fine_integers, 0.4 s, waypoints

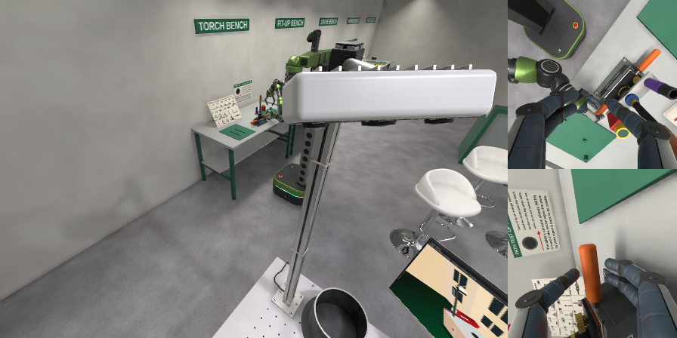R 600 -125 837, 92 -5 -40, -40 3 -92, 36, tips 0 -27 145, 12 26 147, -12 26 147. L 489 -25 1039, -1 -1 -100, 83 55 -2, 42, tips 0 30 146, 12 -29 147, -12 -29 146. Base. Camera -917 1910 1866, 52 -62 -59, -76 -65 1
60044,-12471,83719,-14621,15580,-10198,3599,0,-2716,14511,1151,2597,14669,-1152,2588,14654,48942,-2502,103889,-14844,-27646,246,4184,0,2999,14594,1152,-2863,14660,-1151,-2927,14648,0,0,0

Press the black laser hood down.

60079,-12423,83707,-14629,15584,-10211,3570,0,-2655,14514,1151,2543,14659,-1152,2653,14650,52277,7246,103631,-15185,-27431,98,4182,0,3008,14590,1151,-2807,14651,-1151,-2980,14689,8,2,-1
